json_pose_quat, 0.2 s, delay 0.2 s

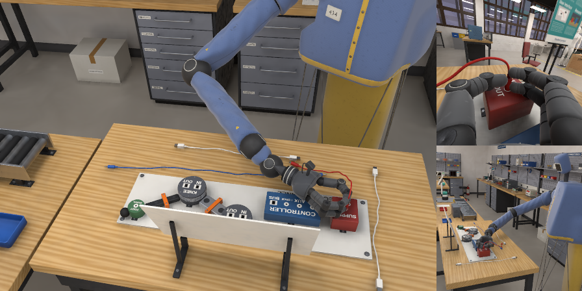R 667 337 82, -9 99 -4, 99 10 6, 2, tips 0 -15 158, 15 8 160, -15 11 159. Base. Camera 1448 573 1028, -53 -51 -68, -66 75 -5
{"arm": {"position": [0.667, 0.337, 0.082], "rotation": [0.496, -0.469, -0.549, -0.482], "gripper": 0.002, "thumb": [0.000, -0.015, 0.158], "index": [0.015, 0.008, 0.160], "middle": [-0.015, 0.011, 0.159]}, "base": [0.000, 0.000, 0.000]}

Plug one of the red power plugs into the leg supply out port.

{"arm": {"position": [0.668, 0.337, 0.082], "rotation": [0.496, -0.471, -0.550, -0.479], "gripper": 0.000, "thumb": [0.000, 0.007, 0.143], "index": [0.015, -0.012, 0.147], "middle": [-0.015, -0.006, 0.148]}}
